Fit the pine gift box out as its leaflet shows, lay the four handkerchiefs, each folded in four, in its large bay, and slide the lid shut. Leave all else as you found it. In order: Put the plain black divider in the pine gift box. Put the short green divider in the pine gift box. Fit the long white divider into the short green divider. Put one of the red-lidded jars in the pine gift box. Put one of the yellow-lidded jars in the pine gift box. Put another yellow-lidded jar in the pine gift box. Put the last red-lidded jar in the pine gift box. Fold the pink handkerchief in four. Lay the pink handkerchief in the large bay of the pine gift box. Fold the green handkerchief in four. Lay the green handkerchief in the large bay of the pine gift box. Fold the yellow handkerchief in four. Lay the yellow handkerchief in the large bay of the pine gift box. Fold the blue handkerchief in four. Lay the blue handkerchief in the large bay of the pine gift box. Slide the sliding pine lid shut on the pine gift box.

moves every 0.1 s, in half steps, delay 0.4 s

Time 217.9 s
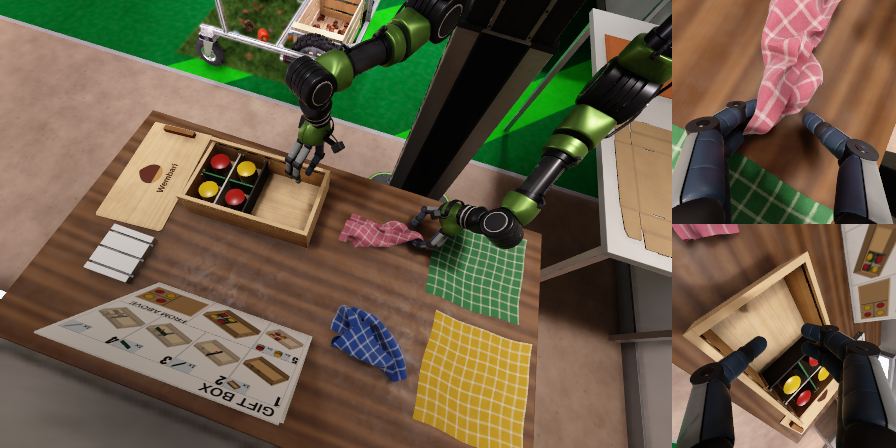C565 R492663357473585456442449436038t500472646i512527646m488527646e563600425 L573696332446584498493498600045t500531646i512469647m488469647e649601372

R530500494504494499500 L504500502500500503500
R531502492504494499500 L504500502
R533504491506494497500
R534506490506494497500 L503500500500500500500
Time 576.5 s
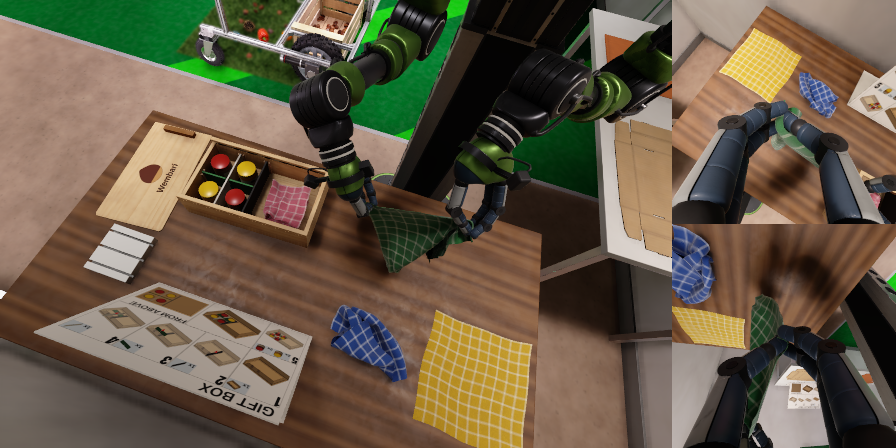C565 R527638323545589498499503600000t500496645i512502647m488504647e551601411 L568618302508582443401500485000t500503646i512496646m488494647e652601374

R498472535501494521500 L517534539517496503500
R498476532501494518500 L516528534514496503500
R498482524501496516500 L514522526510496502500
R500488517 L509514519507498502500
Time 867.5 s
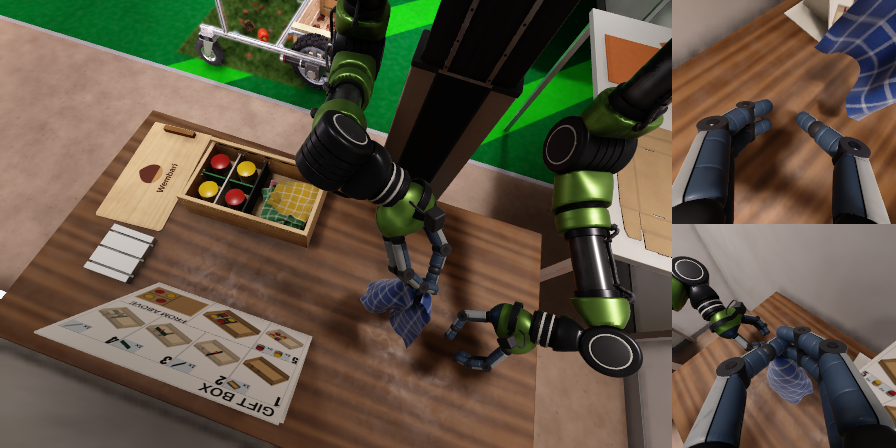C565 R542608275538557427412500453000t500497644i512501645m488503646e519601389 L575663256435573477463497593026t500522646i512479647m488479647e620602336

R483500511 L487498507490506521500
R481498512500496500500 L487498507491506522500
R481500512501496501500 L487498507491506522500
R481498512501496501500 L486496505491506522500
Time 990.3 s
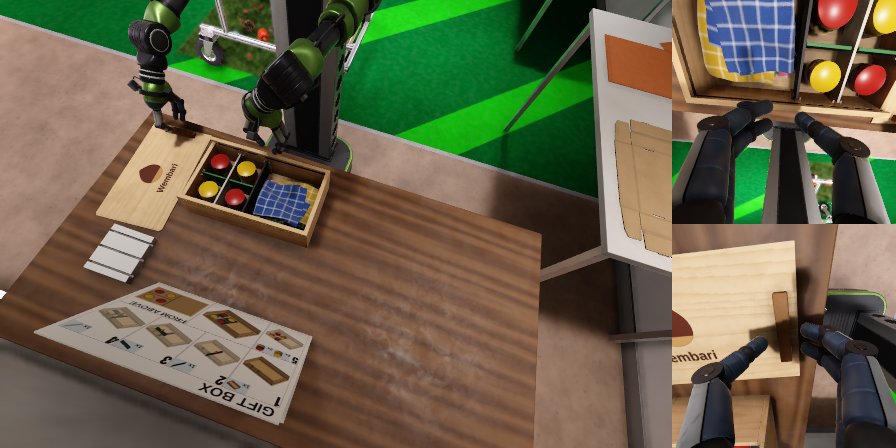C565 R389690417500600500524500597036t500473645i512526647m488526647e429600505 L469662377500600500404500529023t500521645i512480647m488480647e523601449

R501520501499502501500t500506499i500495499m500495499
R503524500t500501500i500499500m500499500 L501498501
R503524500t500507498i500494499m500494499
R501520499t500499500i500500501m500500501
R500516500
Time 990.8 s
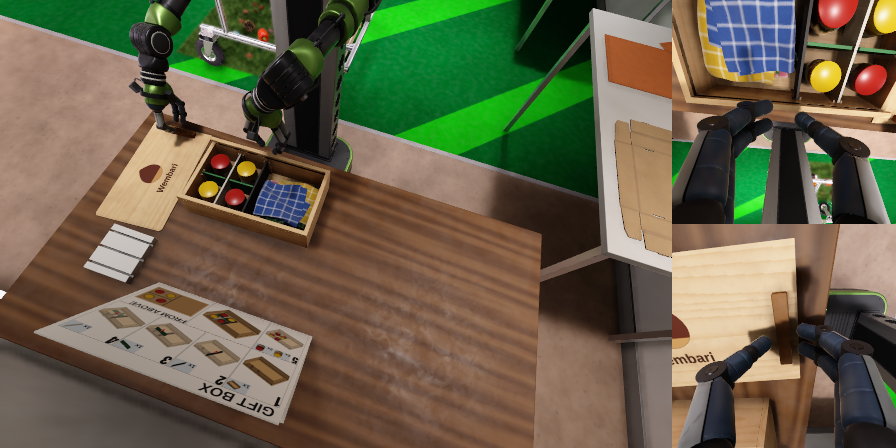C565 R389692417500600500524500597028t500477645i512522647m488522647e428600504 L469662377500600500404500529023t500521645i512480647m488480647e523601449

Rt500497501i500502500m500502500
hold
hold
hold
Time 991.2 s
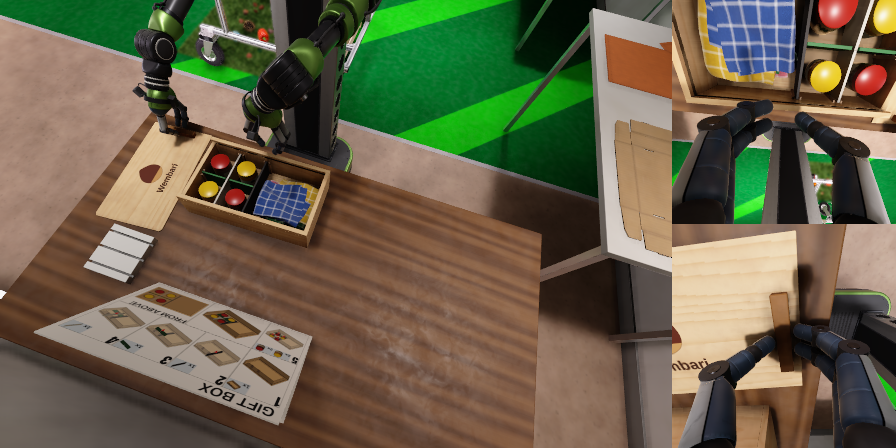C565 R389696417500600500525500597021t500481644i512519647m488519647e427601503 L469661377500600500404500529023t500521645i512480647m488480647e523601449

R501500501
R501502501
R501504501
R501504501
R501504501
R500504503
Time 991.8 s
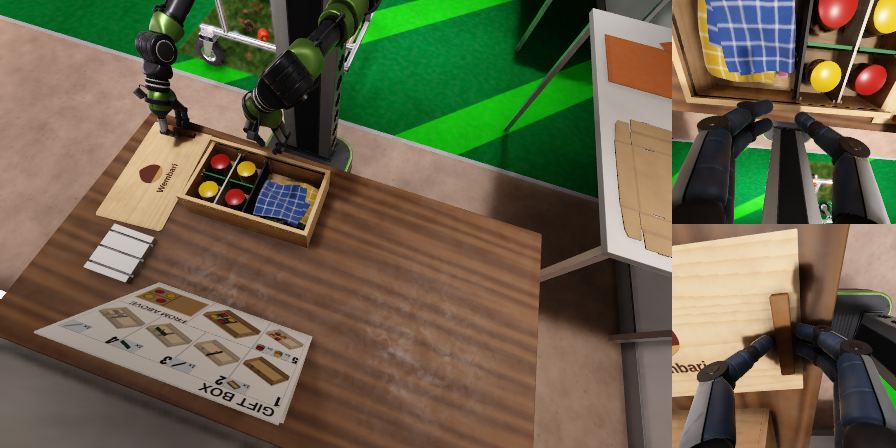C565 R389697417500600500525500597025t500479645i512521646m488521646e427601502 L469661377500600500404500529023t500521645i512480647m488480647e523601449

R500506503
hold
R501498501
hold
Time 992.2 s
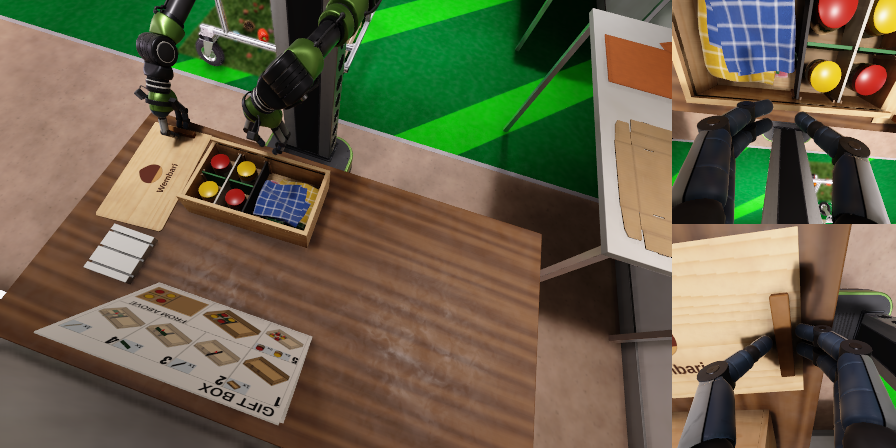C565 R389698417500600500525500597025t500479645i512521646m488521646e427601502 L469661377500600500404500529023t500521645i512480647m488480647e523601449

Rm500500501
hold
hold
hold
R500500503501500499500m500498499
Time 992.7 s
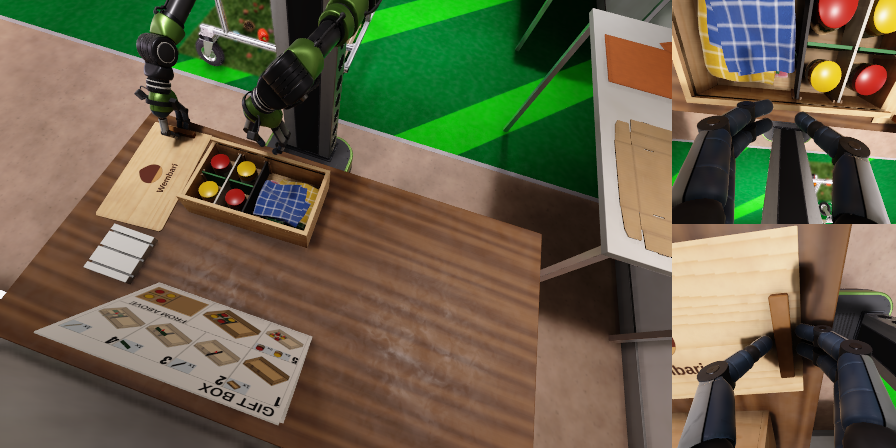C565 R389698417500600500525500597025t500479645i512521646m488521646e427601502 L469662377500600500404500529023t500521645i512480647m488480647e523601449

R500500503504500499500t500504500i500496500m500494499
Rm500495500
Rt500504500i500496500m500496500
R501500501503500500500t500504500i500496500m500496500
Rt500504500i500496500m500495500
Rt500499500i500496500m500499500
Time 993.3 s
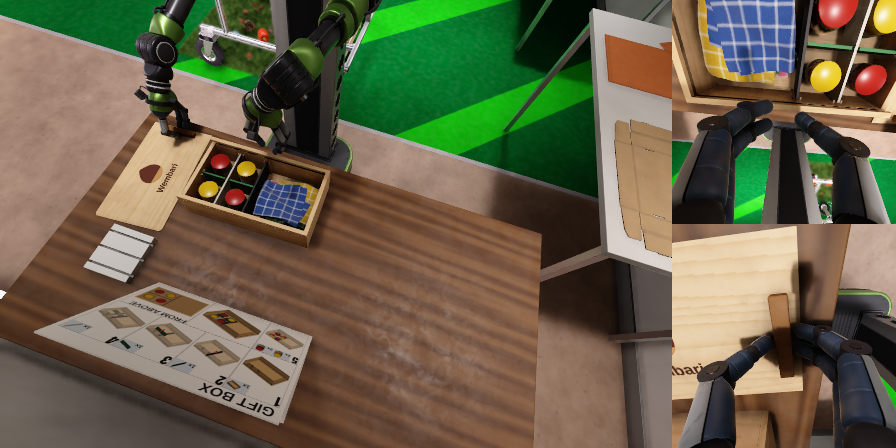C565 R389698417500600500525500597023t500479645i512520646m488519646e427601502 L469661377500600500404500529023t500521645i512480647m488480647e523601449

Rt500505498i500496499m500495498
Rt500518492i500487495m500485494
Rt500530484i500479490m500477489
Rt500532481i500476488m500475487
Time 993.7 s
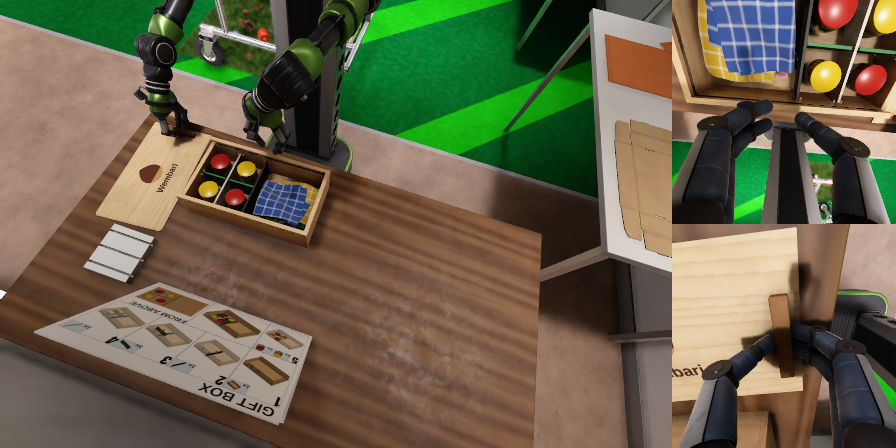C565 R389698417500600502525498597016t500483646i512516646m488515647e427601501 L469661377500600500404500529023t500521645i512480647m488480647e523601449

Rm500474487
Rt500530482
Rt500530483
hold
hold
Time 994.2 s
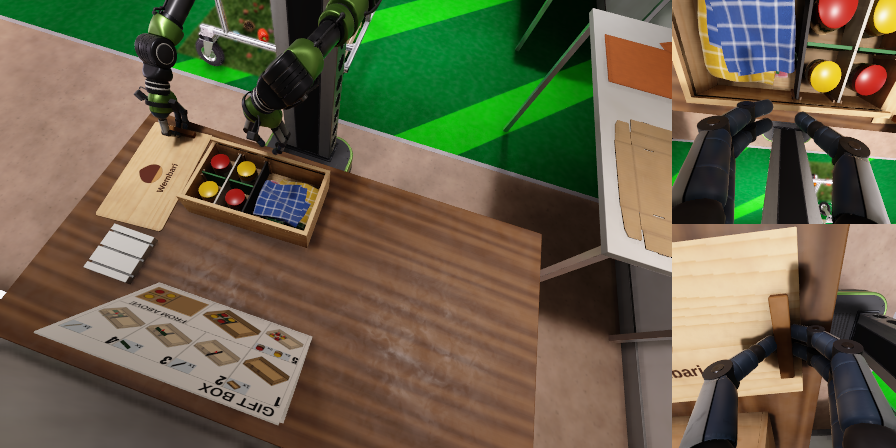C565 R389698417500600503525497597011t500485644i512514646m488514646e426601501 L469662377500600500404500529023t500521645i512480647m488480647e523601449

hold
R500494500
R501490501
R501486501
R501484501
R501482501
R501478501
R501478501497500500500
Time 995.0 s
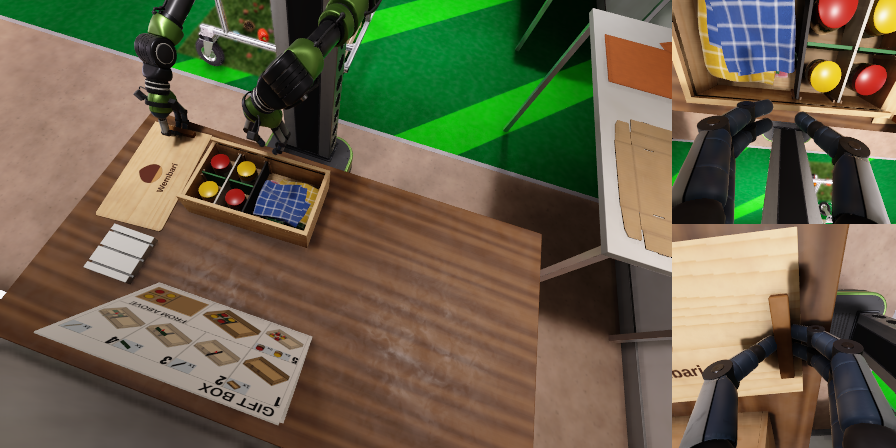C565 R389698417500600503525497597011t500485644i512514646m488514646e426601501 L469662377500600500404500529023t500521645i512480647m488480647e523601449

R501478501
R500478503
R500478503
R500478500
